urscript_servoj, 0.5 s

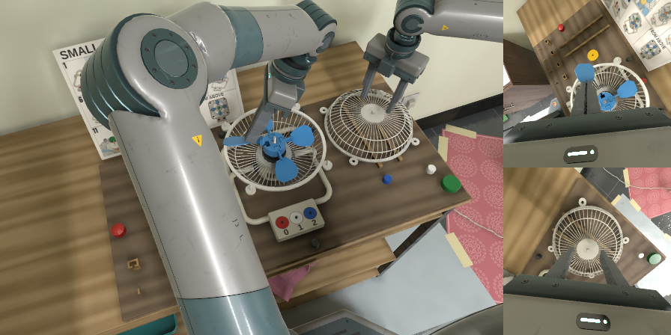R joints 100 41 -100 95 -83 86 113, 645 -246 125, 0 0 -100, -87 -50 0, 64. L joints 125 8 -127 92 119 -87 133, 588 114 215, -4 42 -91, 92 -35 -20, 3. Torso joints 637. Base. Camera 150 250 849, 49 -15 -86, -33 -94 -2
servoj([1.7466, 0.7135, -1.7453, 1.6582, -1.4503, 1.4950, 1.9789]) # right
rq_move(127) # right
servoj([2.1882, 0.1366, -2.2089, 1.6118, 2.0799, -1.5173, 2.3157]) # left
rq_move(250) # left
set_torso([0.637])
set_base([0.000, 0.000, 0.0000])

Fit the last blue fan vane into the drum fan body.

servoj([1.7467, 0.7125, -1.7454, 1.6587, -1.4499, 1.4954, 1.9803]) # right
servoj([2.1581, 0.0306, -2.2810, 1.5707, 2.0679, -1.4403, 2.7462]) # left
rq_move(255) # left
set_base([0.000, 0.000, -0.0001])
